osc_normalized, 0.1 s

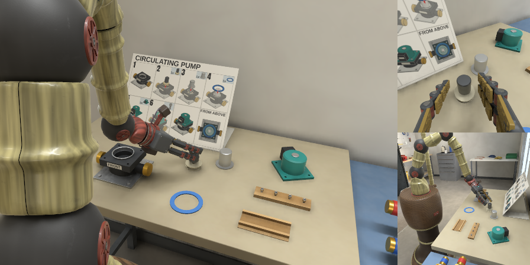R 611 241 78, 80 -20 -56, -24 -97 0, 60. Base. Camera -78 -266 618, 72 49 -49, 58 -81 4

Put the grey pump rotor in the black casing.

[0.025, -0.002, -0.020, 0.000, 0.000, 0.000, 0.09, 0.000, 0.000, 0.000]
